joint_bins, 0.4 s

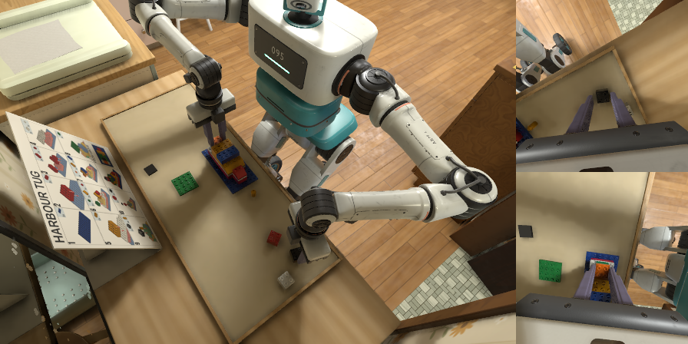R joints 102 21 -97 114 -80 83 6, 347 -36 79, -1 0 -100, -100 8 1, 31. L joints 85 79 -84 115 -90 92 13, 384 380 54, 0 0 -100, 39 92 -1, 42. Torso joints 265. Base. Camera 638 489 816, -36 -40 -84, -77 64 2

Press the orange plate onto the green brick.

128 127 128 128 128 128 130 1 128 128 128 128 128 128 128 83 128 128 128 128
